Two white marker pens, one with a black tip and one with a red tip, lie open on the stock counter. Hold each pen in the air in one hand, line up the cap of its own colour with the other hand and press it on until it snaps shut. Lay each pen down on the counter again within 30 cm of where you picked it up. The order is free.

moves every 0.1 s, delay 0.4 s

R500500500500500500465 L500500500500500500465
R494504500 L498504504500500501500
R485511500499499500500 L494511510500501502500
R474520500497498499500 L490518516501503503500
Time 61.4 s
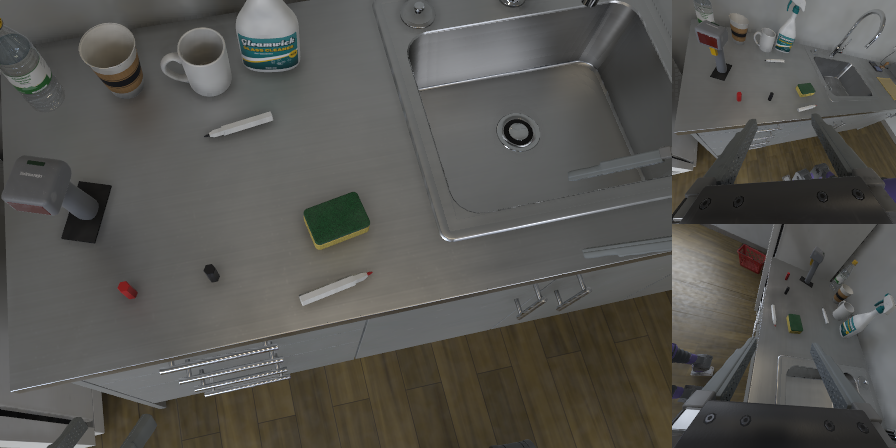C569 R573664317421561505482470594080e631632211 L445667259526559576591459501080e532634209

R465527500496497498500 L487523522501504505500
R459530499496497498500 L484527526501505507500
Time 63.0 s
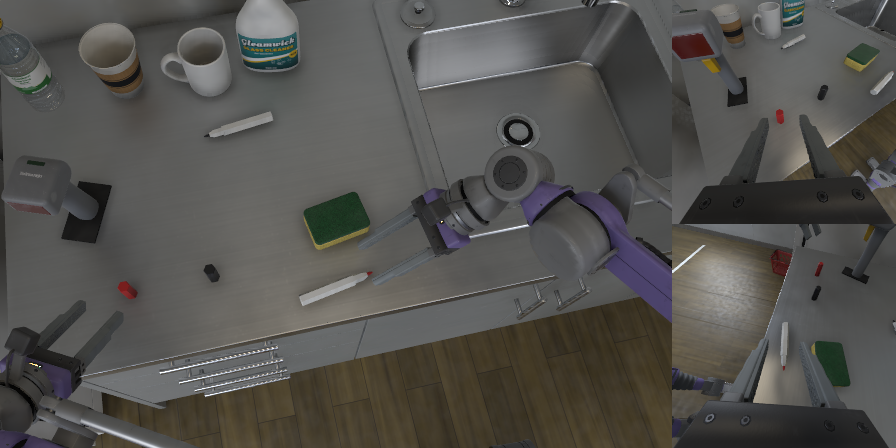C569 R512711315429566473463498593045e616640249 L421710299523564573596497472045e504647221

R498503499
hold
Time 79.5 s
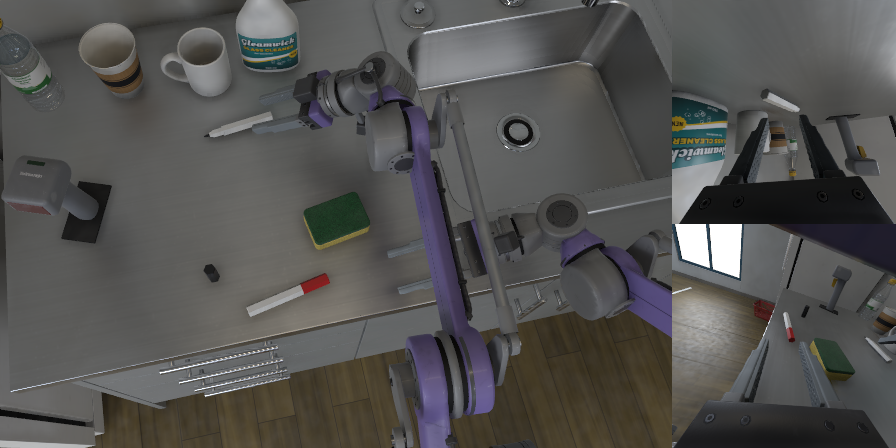C569 R525718315406528478472480594044e618642254 L470724384421559514483500401044e535680273

L495507501
L497504500
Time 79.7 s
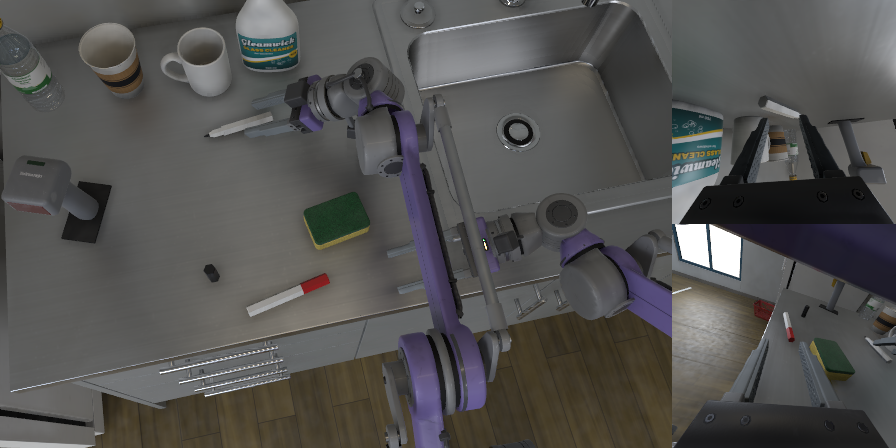C569 R525718315406528478472480594044e618642254 L467728385421559514483500401044e533683274

hold
L500500500
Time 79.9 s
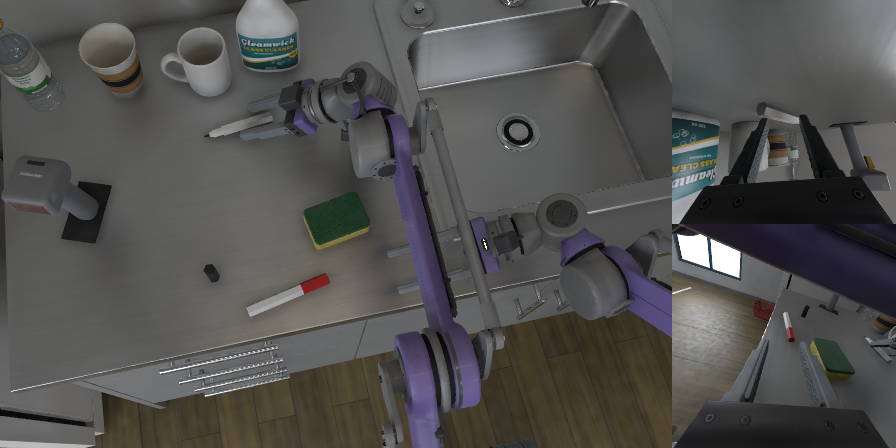C569 R525718315406528478472480594044e618642254 L465731385421559514483500401044e532685275

hold
L500500500500500500460
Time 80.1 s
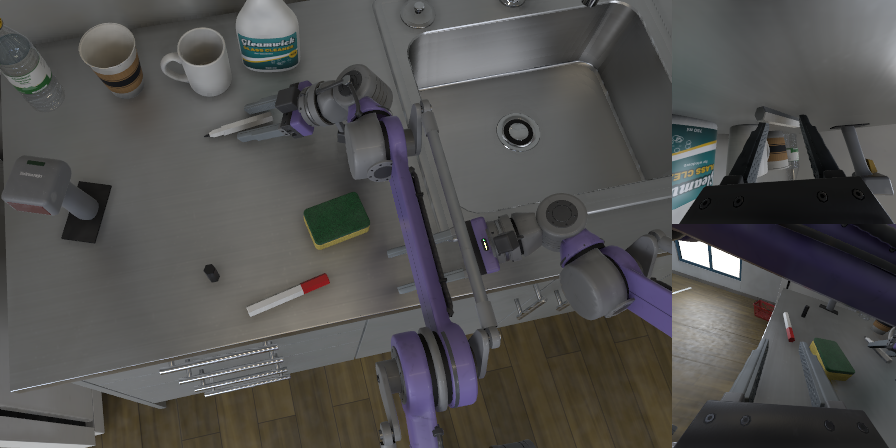C569 R525718315406528478472480594044e618642254 L463732386421559514483500401044e532686275

L500500500500500500460
L500500500500500500460
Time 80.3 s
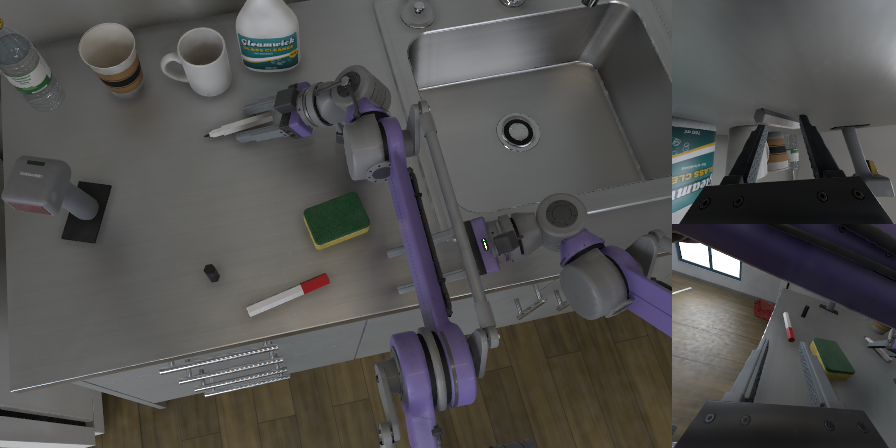C569 R525718315406528478472480594044e618642254 L463733386421559514483500401044e532686275

hold
L500500500500500500471
hold
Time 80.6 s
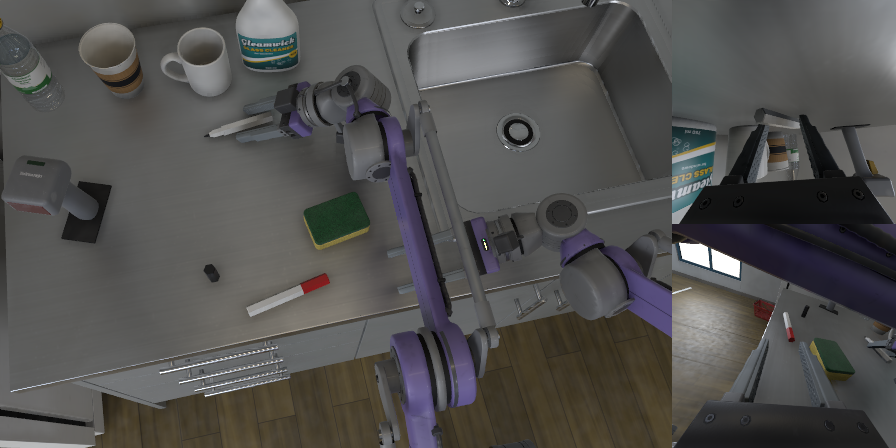C569 R525718315406528478472480594044e618642254 L463733386421559514483500401044e532686275

R499500500 L500499500
R494499502500501499500 L500491500499501500500
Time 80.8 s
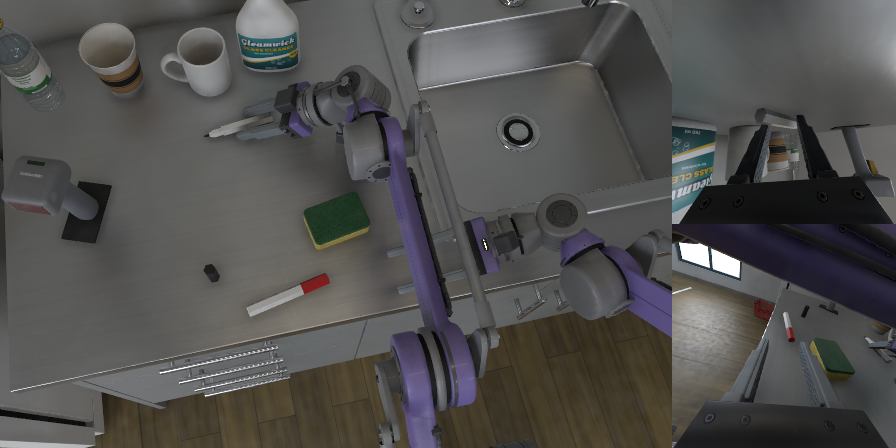C569 R525718315406528478472480594044e618642254 L463733386421559514483500401029e532686275

R487497504499502498500 L500482499498503499500
R482495505498502497500 L498481495496506495500
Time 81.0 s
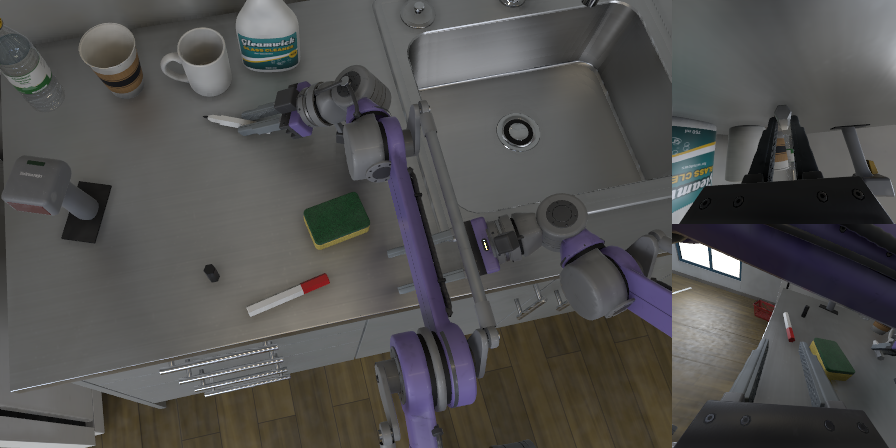C569 R525718315406528478472480594044e618642254 L463733386421559514483500401017e532686275

R478495506498503496500 L496485489494511492500
R473494508498504494500 L493489482492516489500
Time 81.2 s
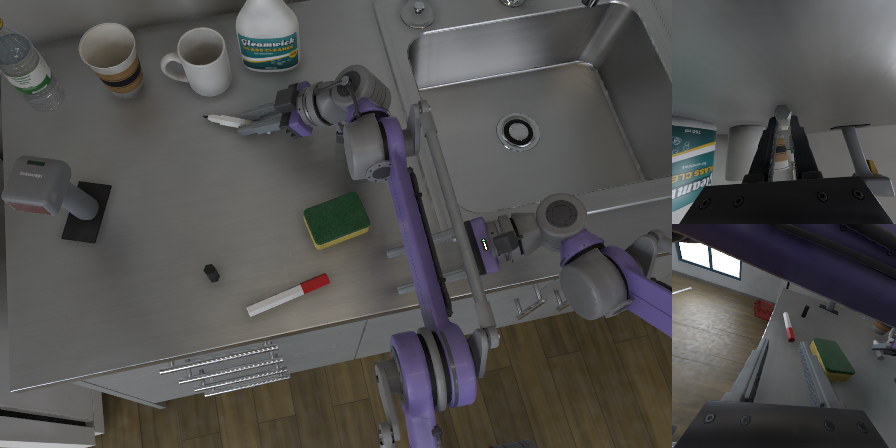C569 R524718315406528479473480594044e618642254 L463732386421559514483500401017e532686275

R469494507498504493500 L491491475492519487500
R467495505497505493500 L491493472493521486500
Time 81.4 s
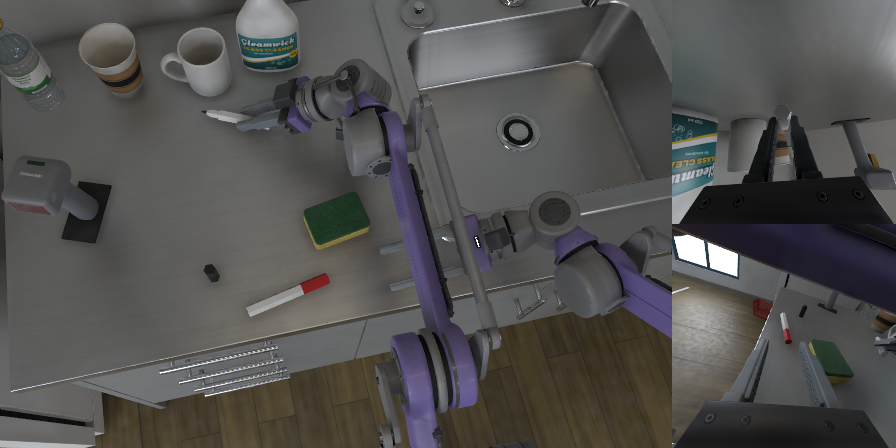C569 R521717316407529480474482595044e617642254 L463728385422561515480498402017e531684274

R466496503497505493500 L491494473495522486500
R465497502498504493500 L491494473498523487500
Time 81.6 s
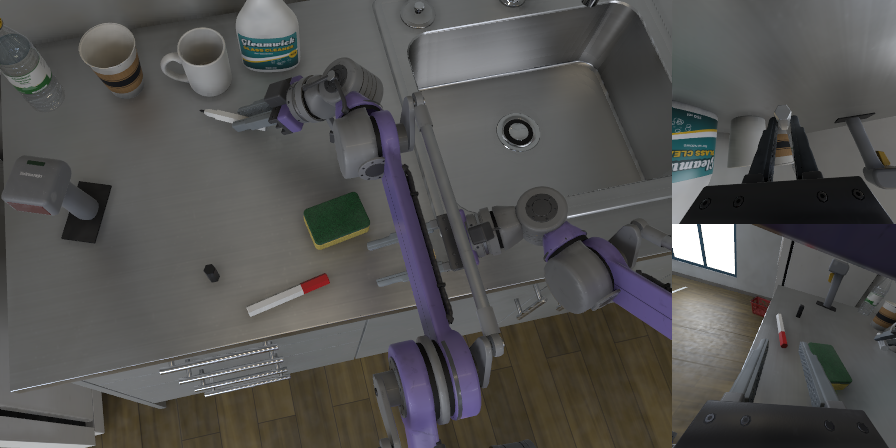C569 R515716317407532481475484596044e616642254 L462725382428567519470495405017e530677271

R465497501498503492500 L491494473500524489500
R465497500497502493500 L491493473503525491500
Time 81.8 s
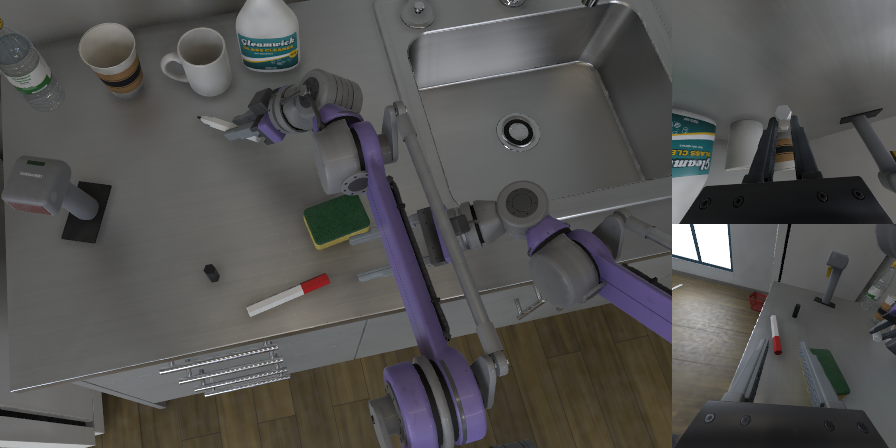C569 R508715319409537483477487597044e614643254 L460723376439575525455493411017e528667264

R466497500497501493500 L491492473505525492500
R466498501498500493500 L491492472508525495500
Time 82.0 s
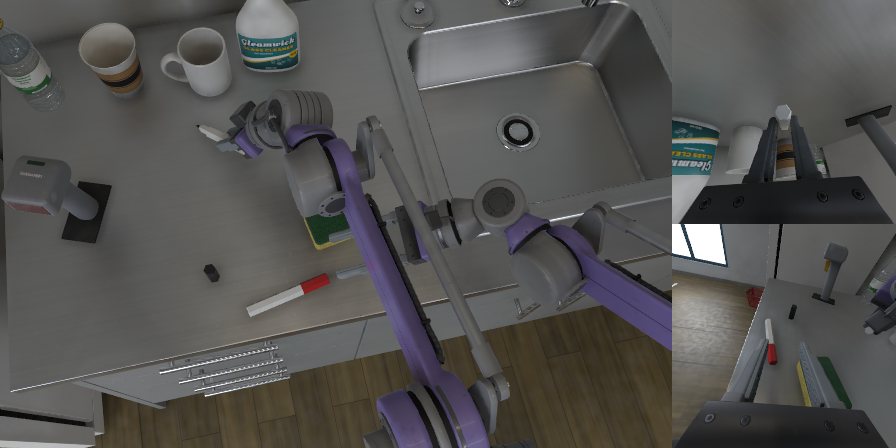C569 R501714319410542486480491598044e612643254 L458722370452582532440496420017e526659256

R466498501499500494500 L490492473510524498500
R466498500500499495500 L489493473512524502500
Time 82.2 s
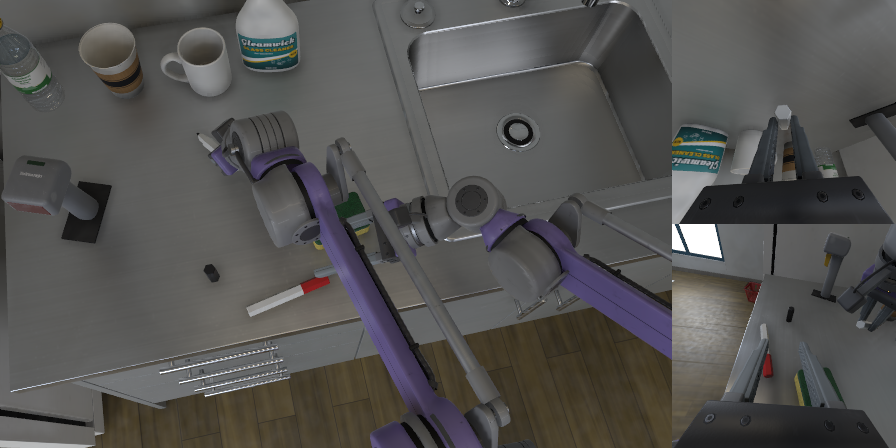C569 R495714320412546486481493598044e609645254 L456721366462584538430500429017e524653249

R467499500500499496500 L488493473513523505500
R471501500499499497500 L486495474513521507500
